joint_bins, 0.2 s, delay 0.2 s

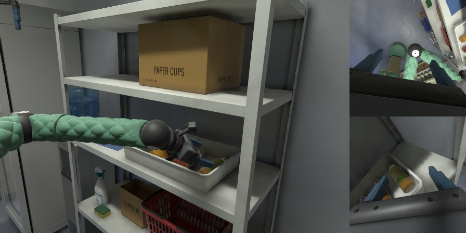R joints 85 -8 88 124 146 56 -43, 517 -838 165, 35 -81 -48, -93 -21 -31, 95. L joints 143 7 -114 70 -37 97 -125, 731 -121 584, 0 0 -100, 0 -100 0, 110. Torso joints 857. Camera -179 -658 486, 96 -10 -26, -10 -99 2

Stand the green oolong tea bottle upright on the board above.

123 132 124 119 122 140 111 204 128 128 128 128 128 128 128 255 129
